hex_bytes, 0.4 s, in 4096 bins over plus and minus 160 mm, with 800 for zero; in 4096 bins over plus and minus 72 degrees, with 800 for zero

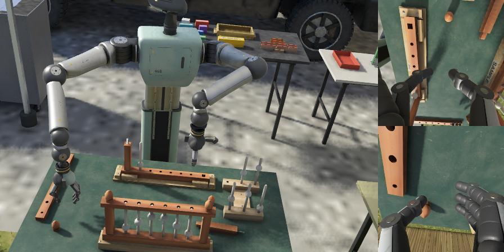R -429 1335 1270, 6 99 -16, 96 -1 30, 49, tips 0 -34 145, 23 33 147, 0 33 147, -23 33 147. L 128 1169 1405, -1 100 0, -5 0 -100, 26, tips 0 23 145, 23 -102 129, 0 -21 147, -23 -103 129. Base. Camera 2199, 5 57 82, 100 -9 0

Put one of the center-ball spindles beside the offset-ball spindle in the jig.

8008008008008008009C0800800800800800800800800800800800800C439EE813800800800C9A800800800800800800800800800800800800800800800
